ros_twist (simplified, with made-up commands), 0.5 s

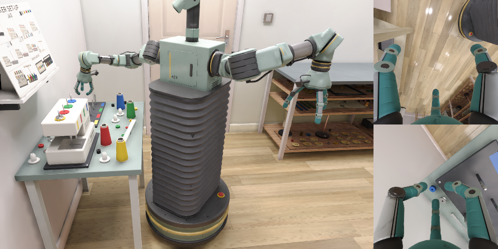R 141 -717 90, 1 -34 -94, 53 80 -29, 41, tips 0 -28 147, 25 15 147, -24 14 147. L 164 586 318, 0 0 -100, 0 -100 0, 142, tips 0 82 147, 71 -41 147, -71 -41 147. Base. Camera 1150 662 698, -76 -46 -46, -53 85 3

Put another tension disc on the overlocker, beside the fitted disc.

right_twist: {linear: {x: 0.030, y: 0.000, z: -0.009}, angular: {x: 0.15, y: -0.34, z: -1.15}}
right_gripper: {position: 0.041}
right_thumb: {thumb_x: 0.000, thumb_y: 0.000, thumb_z: 0.000}
right_index: {index_x: 0.000, index_y: 0.000, index_z: 0.000}
right_middle: {middle_x: 0.000, middle_y: 0.000, middle_z: 0.000}
left_twist: {linear: {x: 0.000, y: 0.000, z: 0.000}, angular: {x: 0.00, y: 0.00, z: 0.00}}
left_gripper: {position: 0.142}
left_thumb: {thumb_x: 0.000, thumb_y: 0.000, thumb_z: 0.000}
left_index: {index_x: 0.000, index_y: 0.000, index_z: 0.000}
left_middle: {middle_x: 0.000, middle_y: 0.000, middle_z: 0.000}
cmd_vel: {linear: {x: 0.000, y: 0.000}, angular: {z: 0.000}}
